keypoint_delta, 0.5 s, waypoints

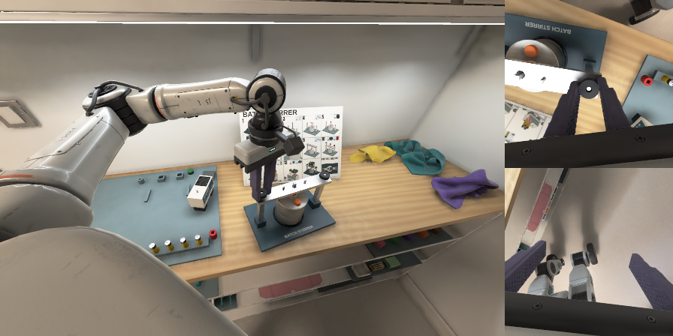R 393 232 6, 0 100 0, 53 0 -85, 128. L 25 343 307, 0 100 0, -78 0 -63, 29. Base. Head 33 40. Camera 1361, 0 64 77, 100 0 0

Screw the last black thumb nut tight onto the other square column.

R500500500 L500500500520500539480500461 B500500500
